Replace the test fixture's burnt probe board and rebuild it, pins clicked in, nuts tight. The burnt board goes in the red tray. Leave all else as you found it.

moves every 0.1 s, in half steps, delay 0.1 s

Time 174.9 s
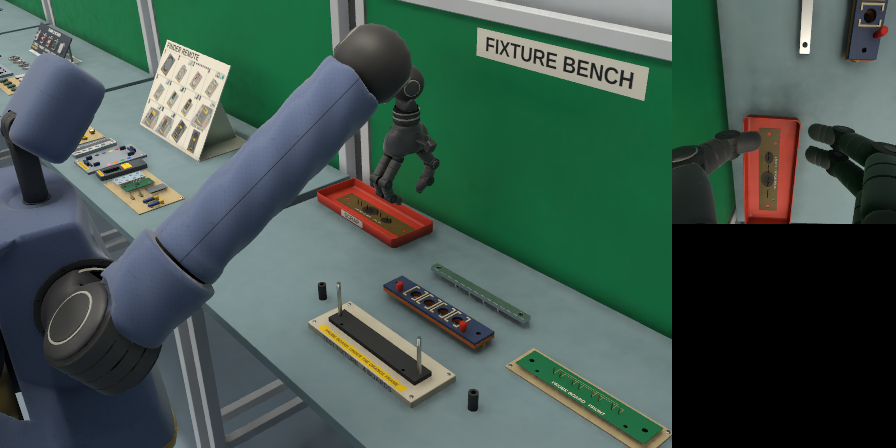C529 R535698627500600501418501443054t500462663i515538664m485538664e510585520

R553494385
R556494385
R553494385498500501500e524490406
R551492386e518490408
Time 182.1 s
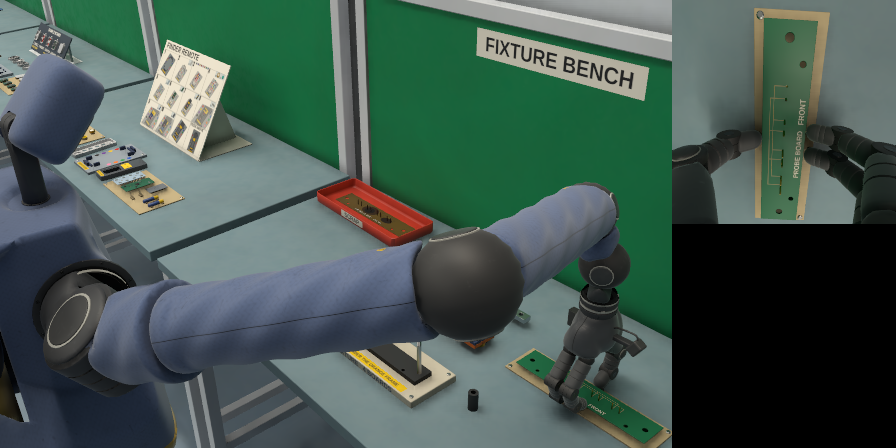C529 R597730497500600501420500441052t500461666i515535662m485535662e528613417

R497500500t500500498
R497498500t500499502
Rt500498504
hold
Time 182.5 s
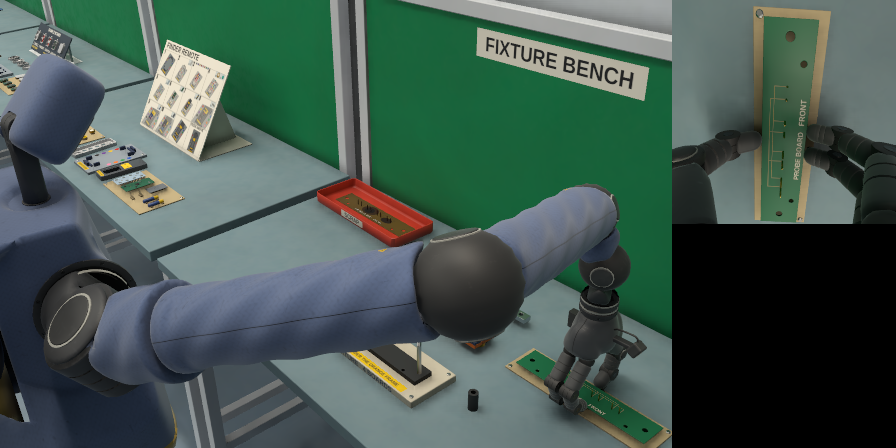C529 R597730497500600501420500441051t500462664i515535662m485535662e528613417

Rt500498502
Rt500505494i500495498m500495498
Rt500505492
Rt500505494
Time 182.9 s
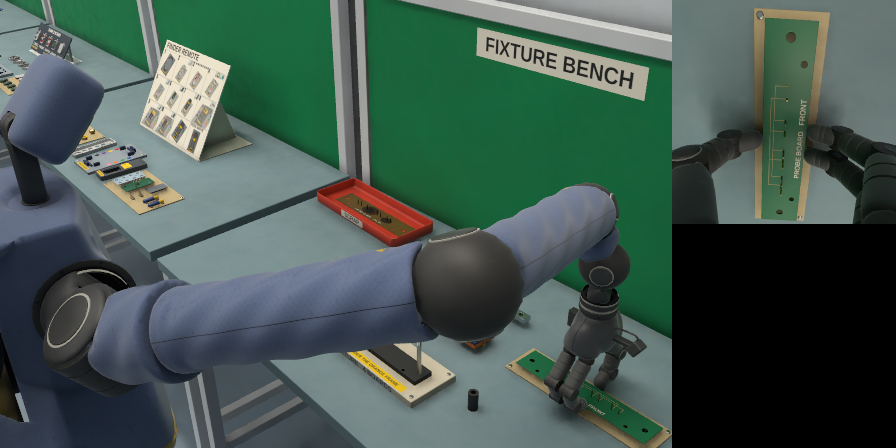C529 R597730497500600501420500441049t500463665i515535661m485535661e528613417

Rt500500499i500501500m500501500
Rt500500501i500499500m500499500
hold
Rt500502498i500498499m500498499
hold
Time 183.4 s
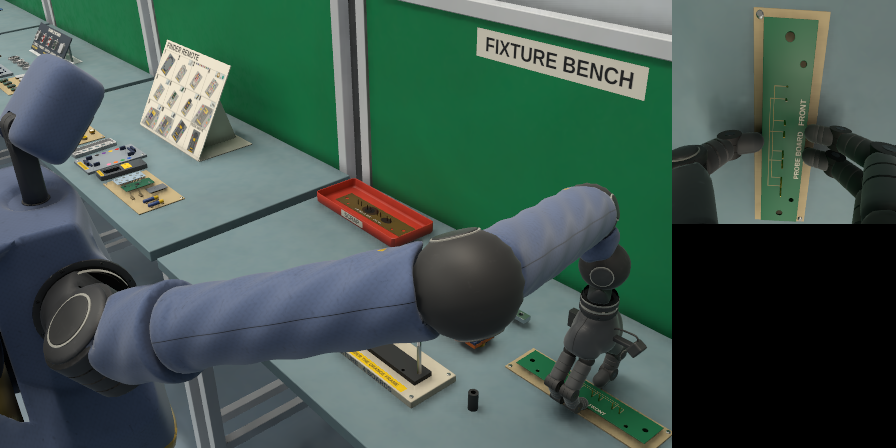C529 R597730497500600500420500441045t500465659i515532660m485532660e528613417

Ri500498499m500498499
Ri500498499
Rm500498499
hold
R498496501
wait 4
R497494500
R497492500
R496490501
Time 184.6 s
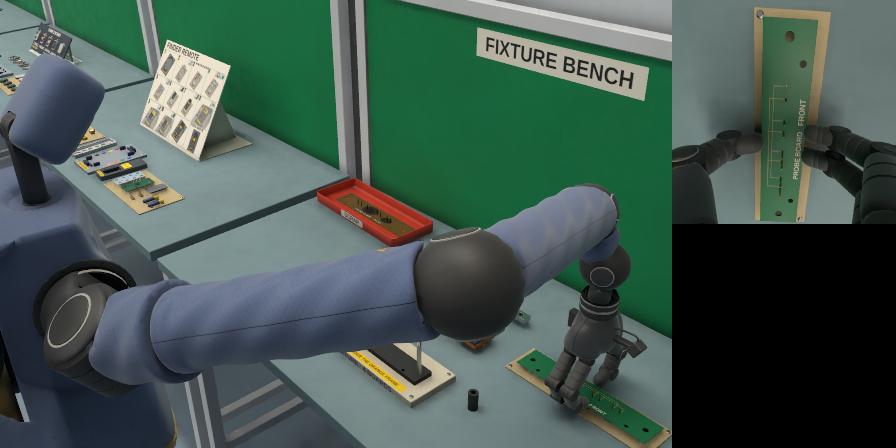C529 R597730497500600500420500441044t500465659i515532659m485532659e528613417

R497488502
R498480501
R498472501
R492464503
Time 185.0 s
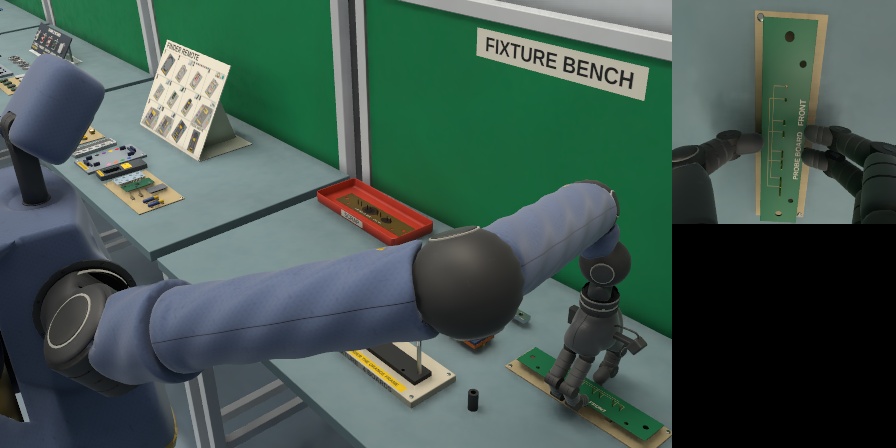C529 R597728497500600500420500441044t500465659i515532659m485532659e528612417

R485460506
R476452511e492480503
R468444517e488474501
R460444520e490474503
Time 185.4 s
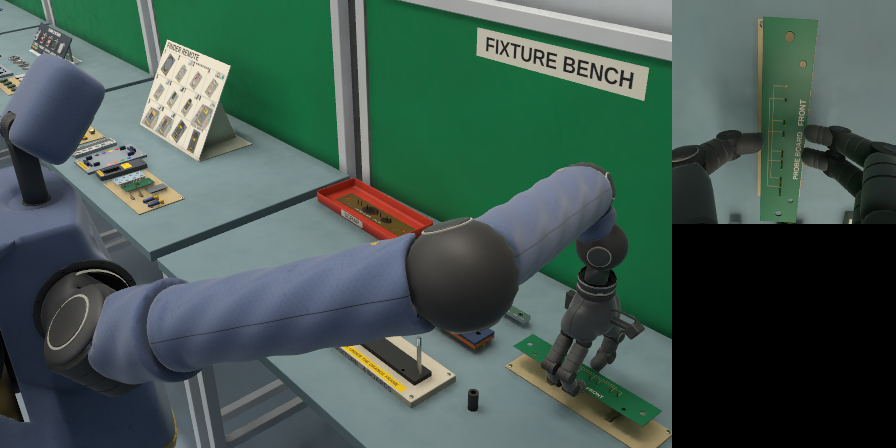C529 R594719499500600501420500441044t500465659i515532659m485532659e525607416

R458448521
R457456523
R454462525
R449468526
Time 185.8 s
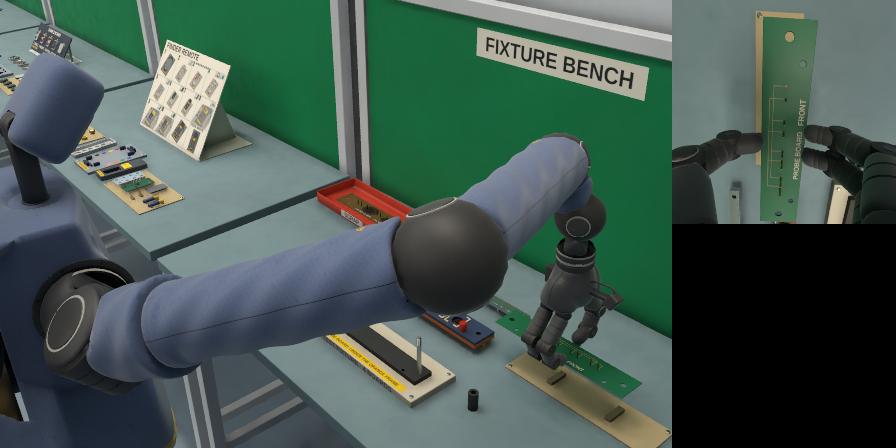C529 R585709504500600501420501441044t500465659i515532659m485532659e522602416

R448470527
R445476529
R440482530e495488506
R435488534
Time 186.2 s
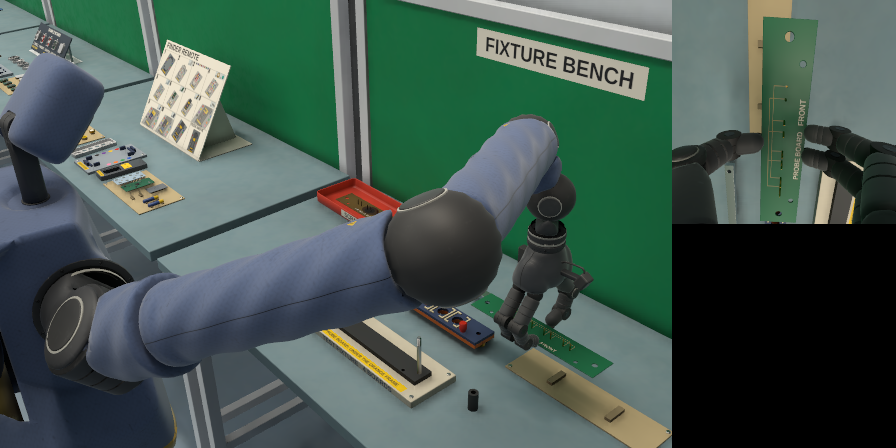C529 R575704509500600501420501441044t500465659i515532659m485532659e521600416

R428492537
R418494544
R409496549e502490516
R403498551e501486524
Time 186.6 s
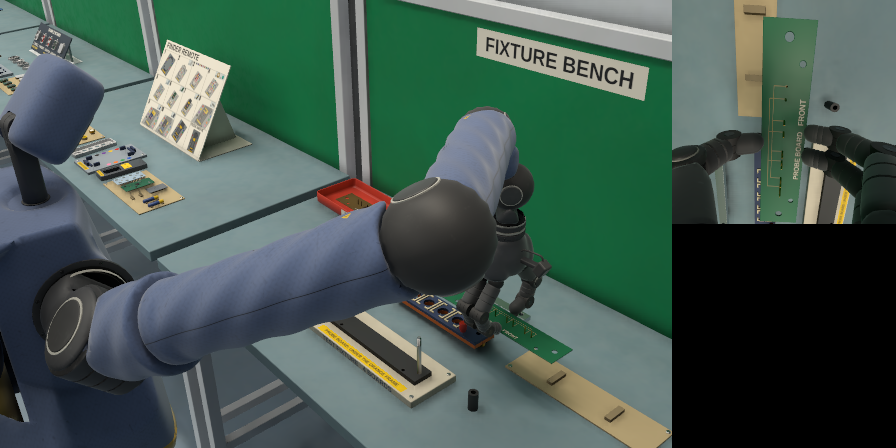C529 R558703518500600500420500441044t500465659i515532659m485532659e520597419

R401498552
R401498552
R405496550
R411498548e504486535
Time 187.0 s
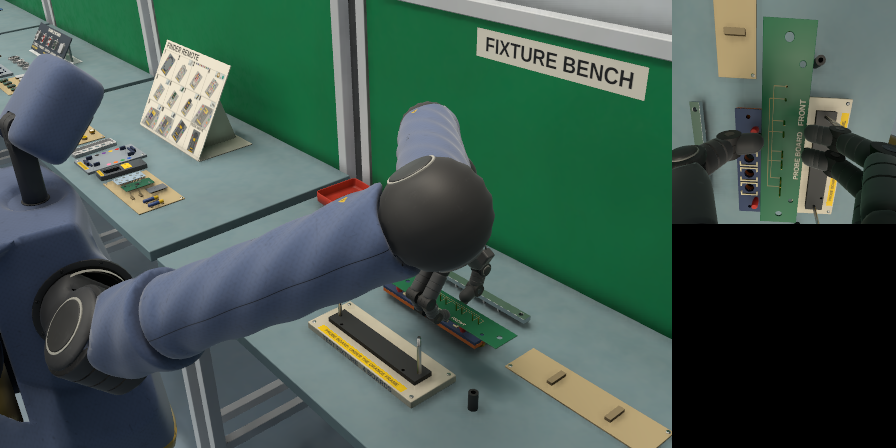C529 R537703529501600500420501441044t500465659i515532659m485532659e521594425

R421498542
R443498531
R464498519
R483498508
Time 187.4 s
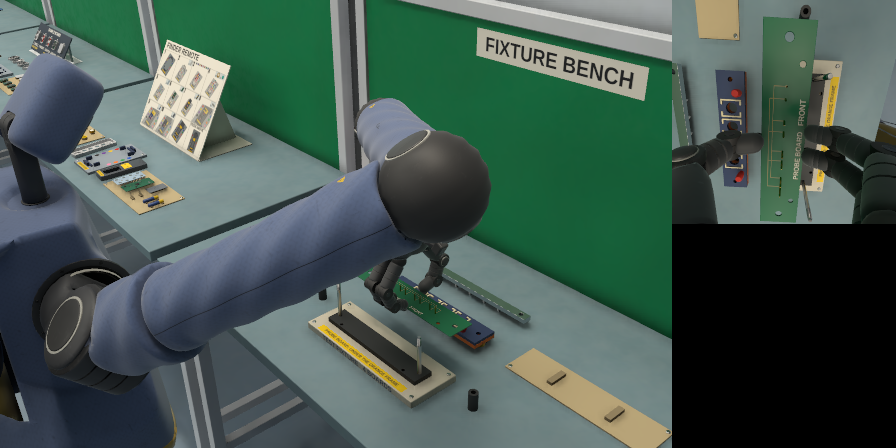C529 R524703537501600500420501441044t500465659i515532659m485532659e521591431

hold
hold
hold
R490498500
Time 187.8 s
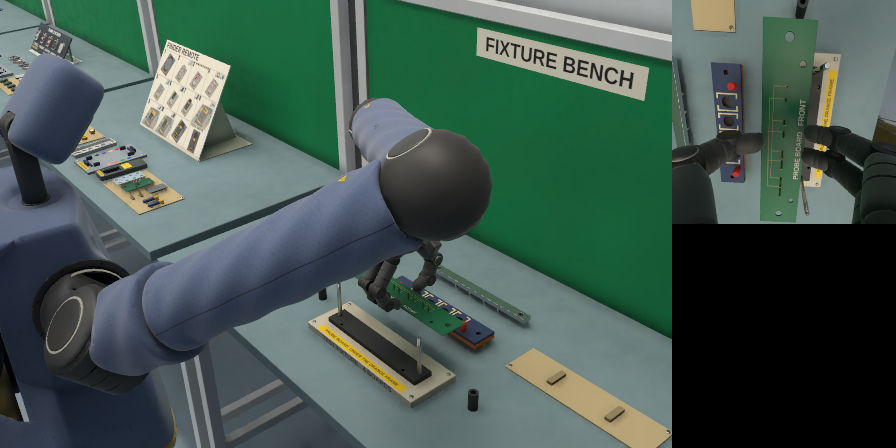C529 R522703538500600500420500441044t500465659i515532659m485532659e521591431

R480498497
R466498495
R456498491498500501500
R453500491e496496495
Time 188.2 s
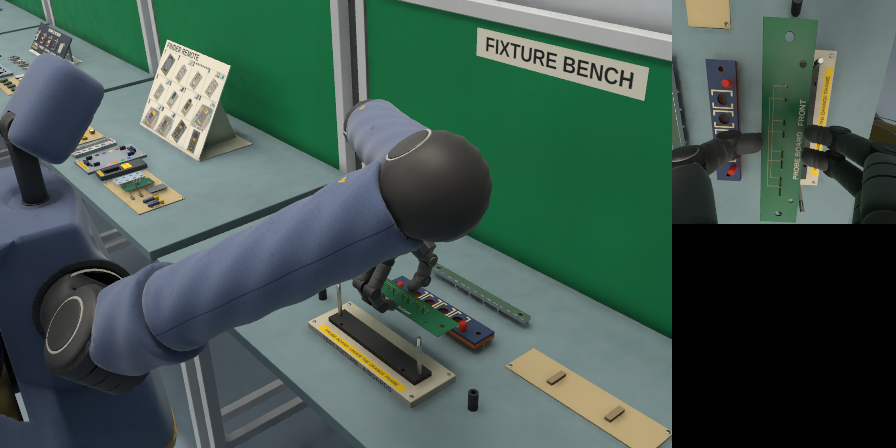C529 R517703537500600501420500441044t500465659i515532659m485532659e521591431

R456502491e496496495
R466506495
R482508499
R492506499
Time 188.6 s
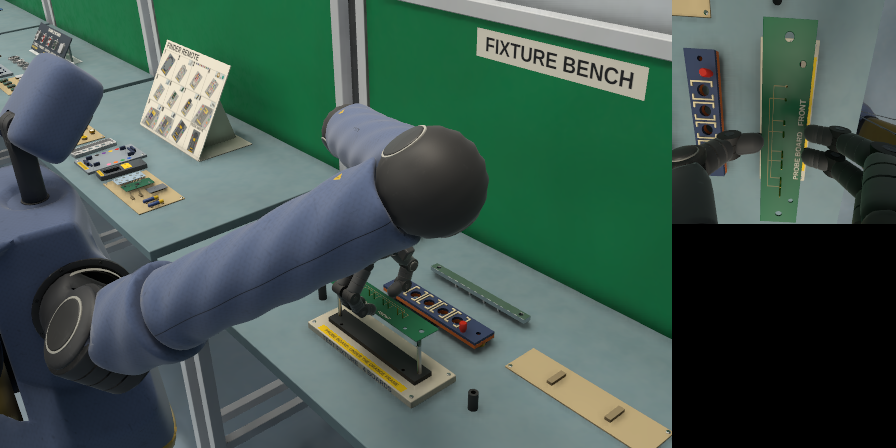C529 R509704535500600500420500441044t500465659i515532659m485532659e520590431

hold
hold
hold
R498498501
R498504501
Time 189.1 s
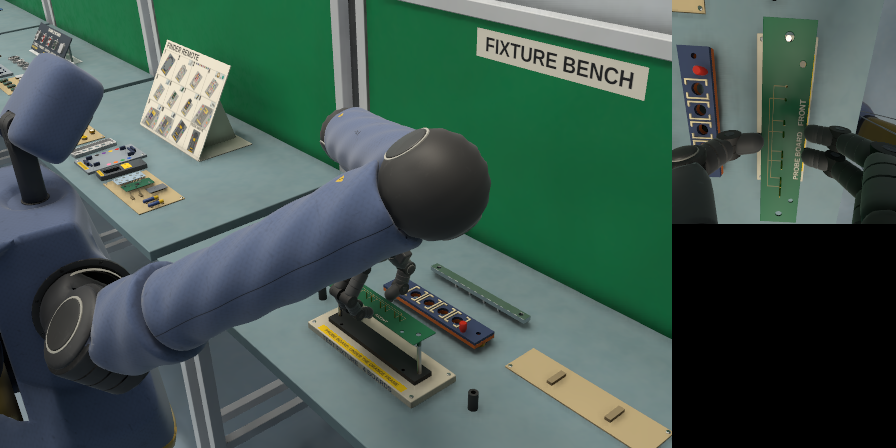C529 R509705535499600500420499441044t500465659i515532659m485532659e521590431

R498508501
R498508501
R497508500
R497508500
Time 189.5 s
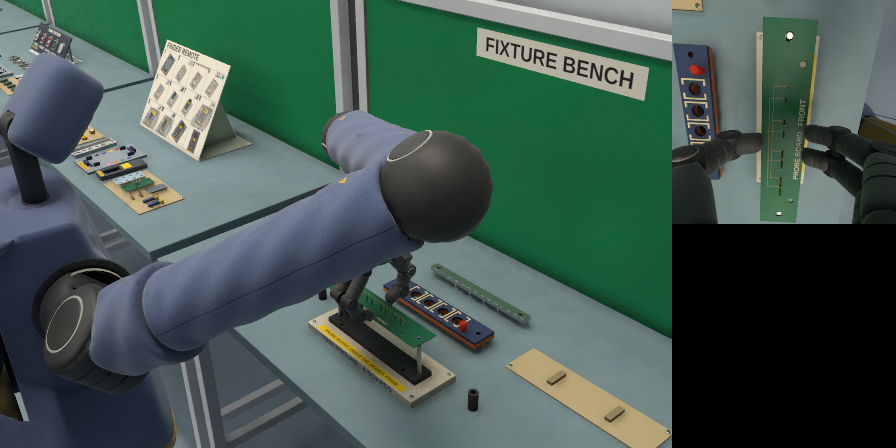C529 R509707535499600500420499441044t500465659i515532659m485532659e522592431

R498508501
R498508501
R496508501
R496508501
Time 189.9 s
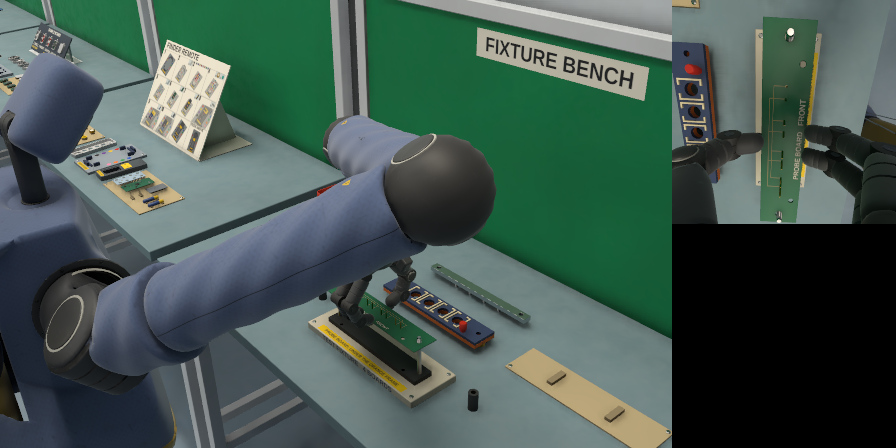C529 R509709535499600500420499441044t500465659i515532659m485532659e522593432

R498508501
R498508501
R497504500
R497500500
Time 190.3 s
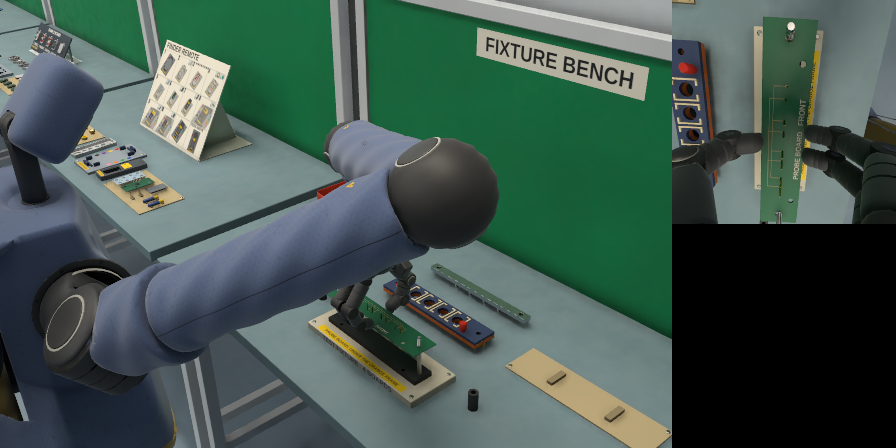C529 R509712535499600500420499441044t500465659i515532659m485532659e523594432

hold
hold
R498510501
R498524501e508512504
